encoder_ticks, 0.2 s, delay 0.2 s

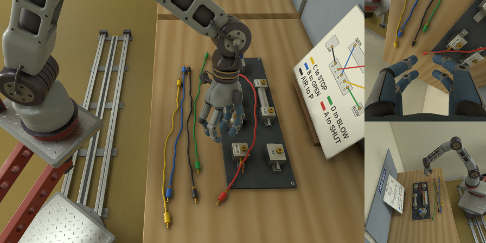R joints 61 23 104 -24 54 -28, 457 -509 201, -27 -18 -94, 92 -34 -20, 30, tips 19 -23 147, 18 23 147, -18 23 147, -18 -23 147. Torso joints 432. Base. Camera 18 -694 828, 51 36 -78, 58 -82 0
2746,2315,3231,1776,2658,1727,30,19,-23,147,18,23,147,-18,23,147,-18,-23,147,432,0,0,2048

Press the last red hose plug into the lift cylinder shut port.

2881,2381,3204,1997,2586,1865,30,19,-23,147,18,22,147,-18,23,147,-18,-23,147,432,0,0,2048
